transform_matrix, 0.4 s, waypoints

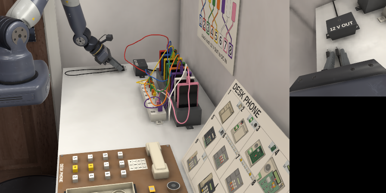R 479 254 820, 71 1 -71, 0 -100 -1, 21. Base. Camera 312 -1496 1535, 14 88 -44, 99 -17 -1
matrix: 0.705 0.004 0.709 0.479 -0.002 -1.000 0.008 0.254 0.709 -0.007 -0.705 0.820; gripper: 0.021
base: 0.000 0.000 0.000

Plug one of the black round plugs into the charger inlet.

matrix: 0.706 0.010 0.708 0.479 0.000 -1.000 0.014 0.255 0.708 -0.009 -0.706 0.820; gripper: 0.000
